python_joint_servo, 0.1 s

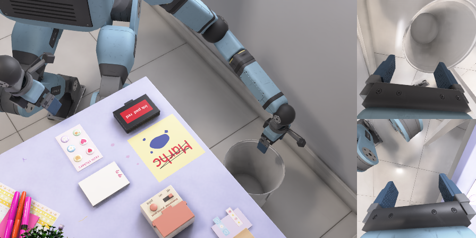R joints 67 11 -70 109 83 -97 114, 415 70 755, -20 22 -96, 36 92 14, 94. L joints -26 32 42 74 46 -78 5, 188 794 353, 6 -6 -100, 77 -63 8, 90. Torso joints 28. Camera 1032 519 1724, -54 -5 -84, -15 99 3
right.servo_j([1.164, 0.187, -1.227, 1.899, 1.452, -1.701, 1.990])
right.gripper.move(0.094)
left.servo_j([-0.451, 0.565, 0.731, 1.295, 0.810, -1.358, 0.082])
left.gripper.move(0.090)
torso.move(0.028)

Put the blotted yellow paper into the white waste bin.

left.servo_j([-0.427, 0.569, 0.738, 1.198, 0.803, -1.305, 0.070])
left.gripper.move(0.094)
